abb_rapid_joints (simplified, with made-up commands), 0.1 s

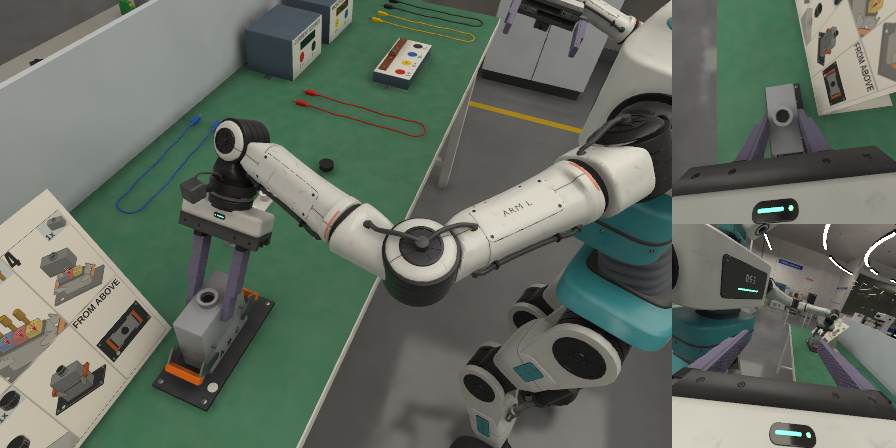R joints 30 55 -19 104 -33 87 -76, 341 -148 308, -33 94 -7, 93 33 14, 128. L joints 56 67 -49 74 -135 105 105, 427 656 108, -16 49 -86, 95 32 0, 50. Torso joints 370. Base. Camera 4 877 753, 45 -54 -71, -74 -67 4
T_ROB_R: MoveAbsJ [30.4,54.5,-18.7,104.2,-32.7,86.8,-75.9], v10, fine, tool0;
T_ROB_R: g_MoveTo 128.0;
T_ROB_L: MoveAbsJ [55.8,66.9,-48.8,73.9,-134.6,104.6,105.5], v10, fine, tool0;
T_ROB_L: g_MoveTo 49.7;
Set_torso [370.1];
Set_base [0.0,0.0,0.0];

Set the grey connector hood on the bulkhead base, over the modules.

T_ROB_L: MoveAbsJ [55.8,66.8,-48.9,73.8,-134.6,104.7,105.4], v10, fine, tool0;
T_ROB_L: g_MoveTo 79.6;
Set_base [0.0,0.1,0.0];
